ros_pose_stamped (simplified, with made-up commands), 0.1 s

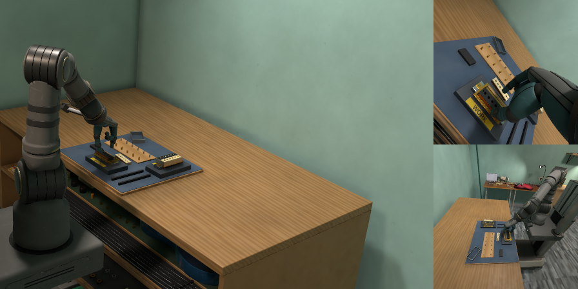R 390 226 72, 2 0 -100, 99 16 2, 21, tips 13 16 104, 13 63 106, 5 37 56. Base. Camera -618 -1243 843, 65 66 -38, 73 -67 10
pose: {position: {x: 0.3898, y: 0.2260, z: 0.0724}, orientation: {x: 0.648, y: 0.761, z: 0.004, w: 0.009}}
gripper: {position: 0.0212}
thumb: {thumb_x: 0.0127, thumb_y: 0.0157, thumb_z: 0.1044}
index: {index_x: 0.0130, index_y: 0.0625, index_z: 0.1055}
middle: {middle_x: 0.0051, middle_y: 0.0365, middle_z: 0.0555}
base: {forward: 0.0000, left: 0.0000, turn_left: 0.000}

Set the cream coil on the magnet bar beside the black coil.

pose: {position: {x: 0.4001, y: 0.2266, z: 0.0761}, orientation: {x: 0.576, y: 0.817, z: 0.006, w: 0.005}}
gripper: {position: 0.0463}
thumb: {thumb_x: 0.0127, thumb_y: -0.0033, thumb_z: 0.1044}
index: {index_x: 0.0130, index_y: 0.0805, index_z: 0.1055}
middle: {middle_x: 0.0051, middle_y: 0.0365, middle_z: 0.0605}
base: {forward: 0.0000, left: -0.0001, turn_left: 0.000}
